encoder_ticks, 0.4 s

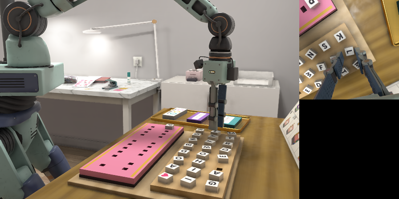R joints 1 57 -21 75 21 52 13, 616 -137 66, -1 0 -100, 63 77 -1, 32. Torso joints 391. Base. Camera 385 -993 307, 4 98 -20, 100 -4 0
2058,2693,1815,2904,2293,2643,2197,32,391,0,0,2048

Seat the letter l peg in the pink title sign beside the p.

2061,2713,1822,2901,2296,2624,2192,32,391,0,0,2048
